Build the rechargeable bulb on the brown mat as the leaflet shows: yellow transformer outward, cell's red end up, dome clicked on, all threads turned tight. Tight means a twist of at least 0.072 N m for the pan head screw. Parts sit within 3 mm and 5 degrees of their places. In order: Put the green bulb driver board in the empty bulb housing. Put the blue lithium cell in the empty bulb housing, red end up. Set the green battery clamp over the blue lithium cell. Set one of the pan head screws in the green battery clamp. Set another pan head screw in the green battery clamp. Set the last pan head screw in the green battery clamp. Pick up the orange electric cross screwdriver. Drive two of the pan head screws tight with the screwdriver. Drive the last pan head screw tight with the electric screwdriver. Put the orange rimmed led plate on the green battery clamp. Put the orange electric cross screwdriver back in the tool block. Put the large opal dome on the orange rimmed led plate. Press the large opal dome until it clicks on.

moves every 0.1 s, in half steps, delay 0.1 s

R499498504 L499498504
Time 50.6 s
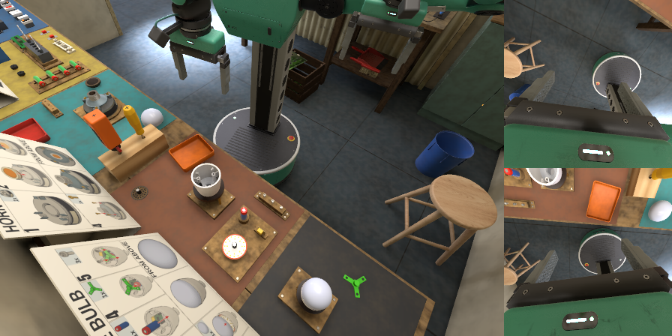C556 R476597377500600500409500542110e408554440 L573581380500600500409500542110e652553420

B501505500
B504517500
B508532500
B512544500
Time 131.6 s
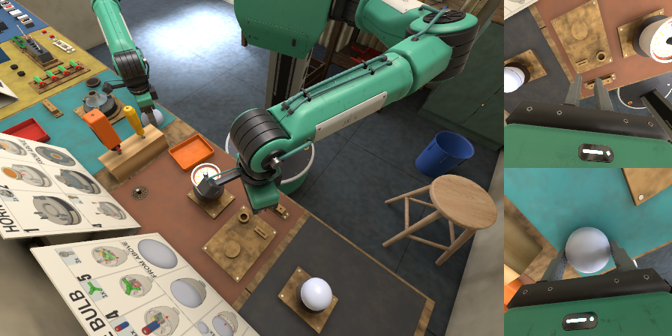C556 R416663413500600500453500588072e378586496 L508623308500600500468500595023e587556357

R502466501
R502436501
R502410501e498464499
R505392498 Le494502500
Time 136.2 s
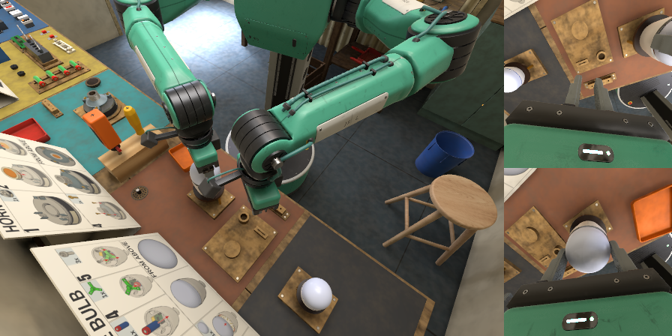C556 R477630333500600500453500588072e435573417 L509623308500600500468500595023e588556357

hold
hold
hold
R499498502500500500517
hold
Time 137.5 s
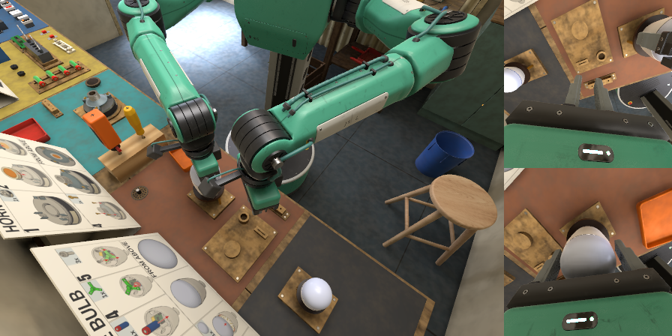C556 R477641333500600500453500588089e435578417 L509623308500600500468500595023e588556357

R499526504500500500500
R500524504
R499528504
hold
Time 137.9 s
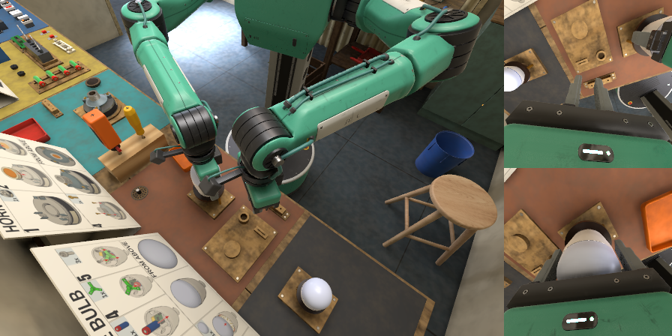C556 R477644333500600499453501588089e435580417 L509622309500600500468500595023e588556357

R497518503
R499504504
R499480504
R499450504
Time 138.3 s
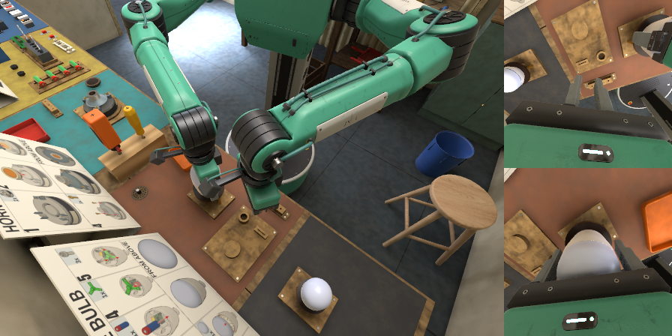C556 R477644333500600500453500588089e436581417 L509623308500600500468500595023e587556357

R500432506
R501440507
R500464504
hold
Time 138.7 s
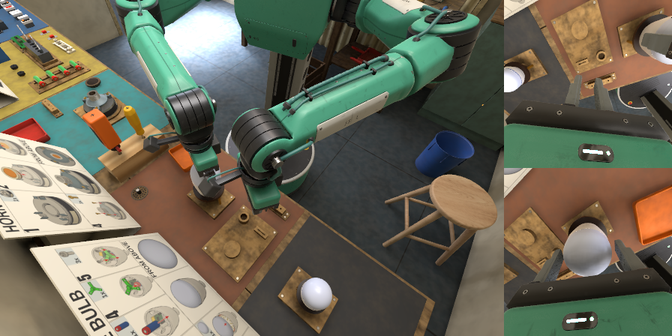C556 R477633334500600500453500588089e435575417 L509623308500600500468500595023e588556357

hold
hold
R499496504500500500479
hold
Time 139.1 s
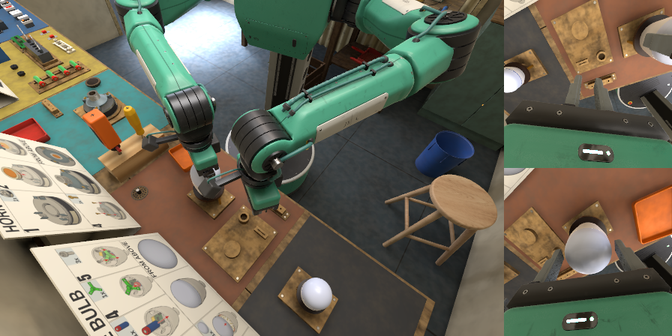C556 R477632333500600500453500588089e435574417 L509623308500600500468500595023e588556357

hold
hold
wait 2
R500494504
R500488504
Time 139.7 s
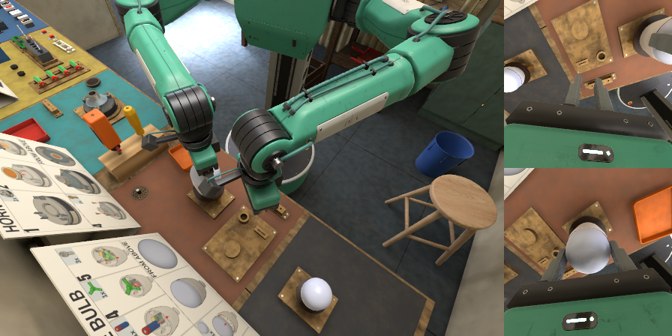C556 R477632333500600500453500588072e435574417 L509623308500600500468500595023e588556357

R499482502
R499482502
R500488504
R500494504
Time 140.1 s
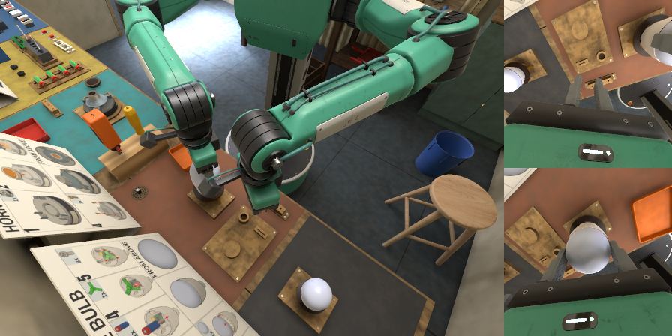C556 R477630333500600500453500588072e435573417 L509623308500600500468500595023e588556357

hold
hold
R499504502
R499510504
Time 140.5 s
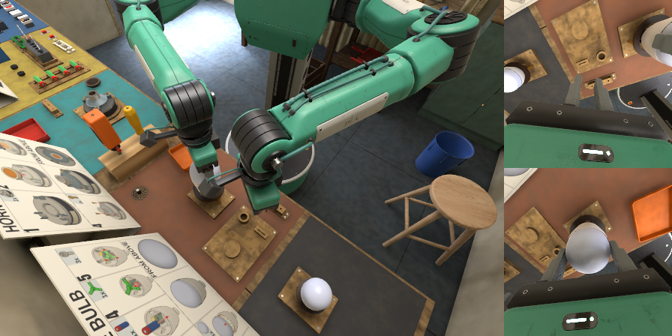C556 R477629333500600500453500588072e435573417 L509623308500600500468500595023e588556357

R499512504
R499510504500500500518
hold
hold
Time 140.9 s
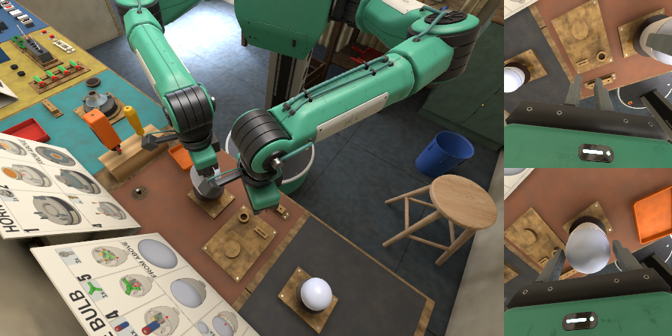C556 R477632333500600500453500588090e435574417 L509623308500600500468500595023e588556357

hold
R499496502
R499484502
R500470504
R500448504
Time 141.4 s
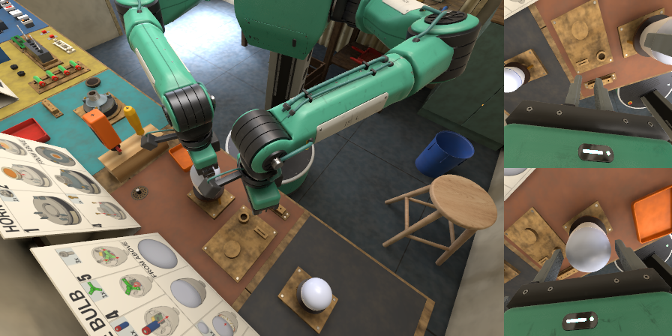C556 R477630333500600500453500588090e435574417 L509623308500600500468500595023e588556357

R498434506
R483430515
R468444530
R454464540
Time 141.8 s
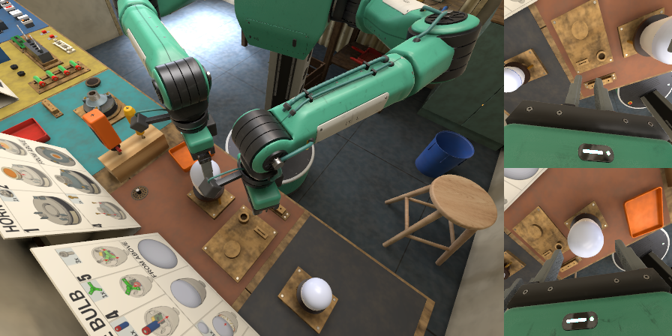C556 R475618335500600500453500589090e434567418 L509623308500600500468500595023e588556357

R449484542
R458494535
R476496523
R491496512
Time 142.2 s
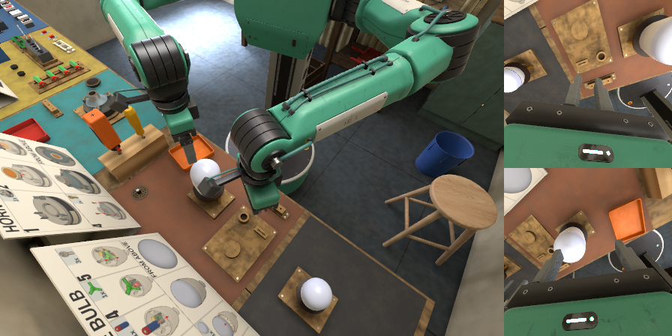C556 R466615342500600500453500588090e423565424 L508623308500600500468500595023e588556357

R498498506500500500500
hold
hold
hold
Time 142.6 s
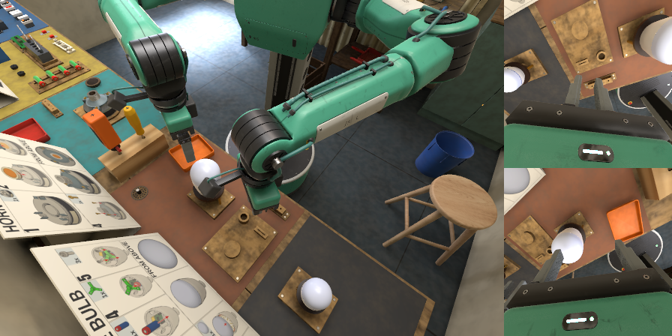C556 R466615343500600500453500588090e421565425 L509623308500600500468500595023e588556357

hold
hold
hold
hold
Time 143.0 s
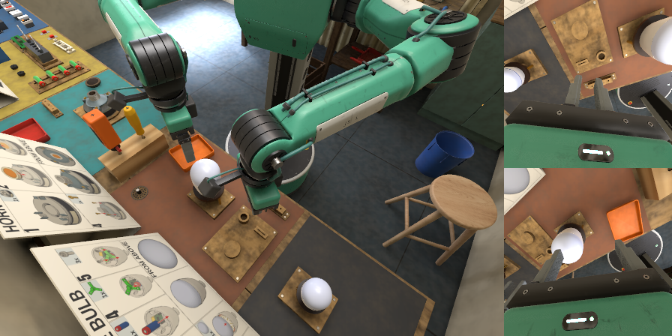C556 R466615343500600500453500588090e421565425 L508623308500600500468500595023e588556357

hold
hold
hold
hold
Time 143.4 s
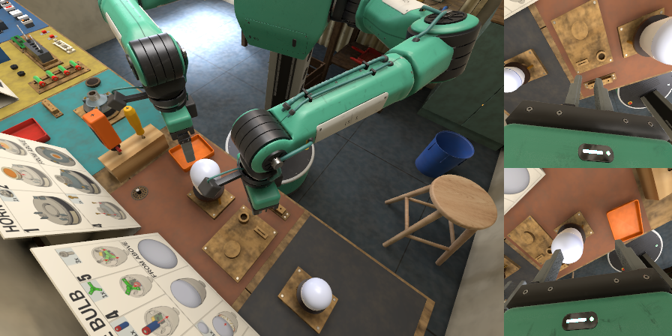C556 R466615343500600500453500588090e421565425 L508623308500600500468500595023e588556357

done
